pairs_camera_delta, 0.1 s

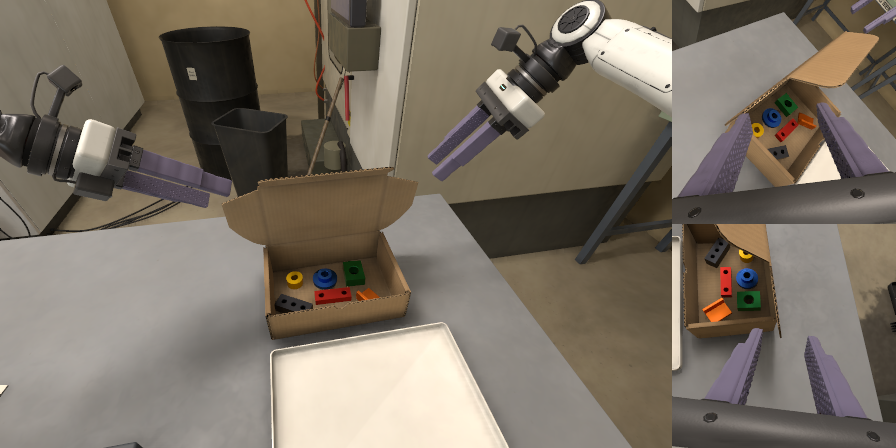R 189 -110 587, -57 58 58, 7 -67 74, 46. L -193 -47 493, 73 22 65, 68 -16 -71, 70. Base. Head -10 40. Camera 534, 0 -77 -64

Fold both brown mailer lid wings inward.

R: position x=+0 y=+0 z=+0 | L: position x=-8 y=+0 z=+9 rotation rx=+11.5 ry=+0.1 rz=+18.3 | base forward=+0 left=+0 turn_left=+0.0 | head pan=+0.1 tilt=-0.1
